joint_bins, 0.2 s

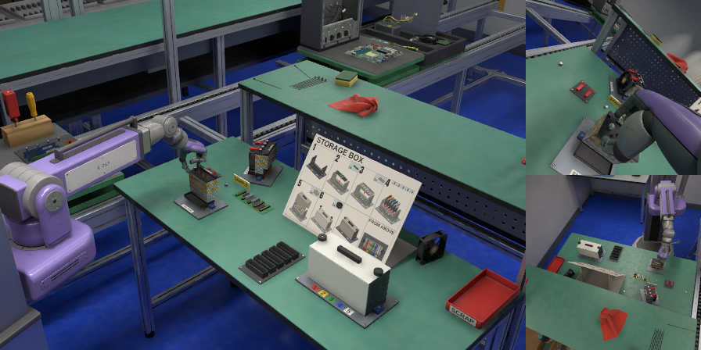R joints 1 87 21 -10 -51 17, 661 -21 135, 0 0 -100, 97 -25 0, 12, tips 15 26 122, 16 71 122, 6 36 87, -9 31 79, -18 32 70. Torso joints 662. Base. Camera -689 -1171 1165, 72 46 -52, 54 -84 0

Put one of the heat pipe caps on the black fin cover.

128 133 128 129 123 127 31 128 130 128 128 119 128 128 128 128 128 128 128 128 128 128 128 128 128 128
